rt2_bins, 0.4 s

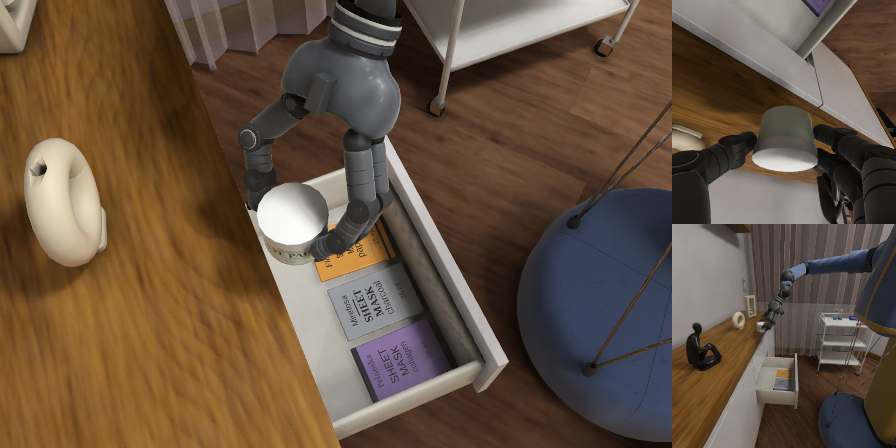R 739 -11 561, 47 41 -78, -65 76 1, 63, tips 0 -43 177, 15 43 178, -15 42 178. Camera 766 289 1127, -10 -44 -89, -97 26 -2

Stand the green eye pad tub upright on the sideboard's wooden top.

0 197 140 129 128 128 108 175 128 128 128 128 128 128 128 128 128
